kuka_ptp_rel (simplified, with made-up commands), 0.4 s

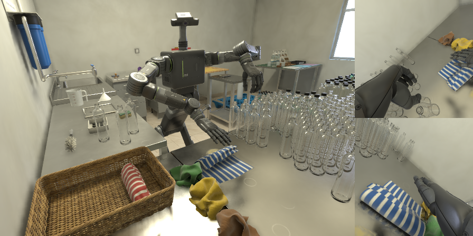R joints 78 51 -109 106 15 -50 91, 528 -218 116, 24 2 -97, 97 5 25, 30, tips 56 104 74, 27 143 97, 4 153 102, -18 145 98, -40 123 85. L joints 98 23 -85 93 66 -78 59, 536 17 353, 0 0 -100, -98 22 0, 31, tips 15 -24 124, 21 -70 125, 4 -70 125, -13 -70 122, -28 -72 110. Torso joints 362. Base. Camera 1121 -832 604, -77 52 -38, 57 82 -4

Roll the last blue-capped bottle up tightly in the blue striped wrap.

R: PTP_REL {A1 -11.58, A2 -5.62, A3 0.80, A4 1.71, A5 -20.92, A6 -13.16, A7 12.62}
R: GRIP(29.7)
L: GRIP(30.9)
